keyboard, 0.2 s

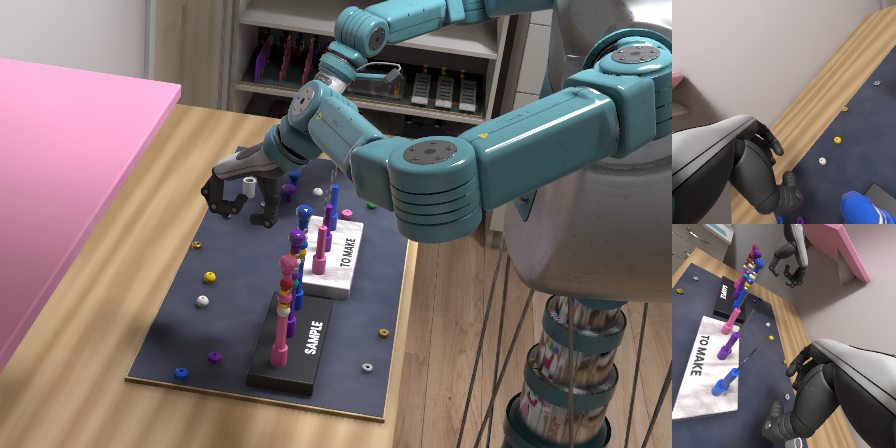R 35 803 1645, -2 100 -3, -72 -4 -69, 25, tips 16 19 107, 16 75 108, 7 43 74. L -54 766 1342, -1 100 0, 96 1 -29, 16, tips 17 -25 106, 17 -69 107, 6 -44 74. Base. Camera 939, 5 49 87, 99 -10 0

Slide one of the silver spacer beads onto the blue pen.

R> a14 f18 w10 q7 x7 index 0 1 0 L> a7 f17 w17 q8
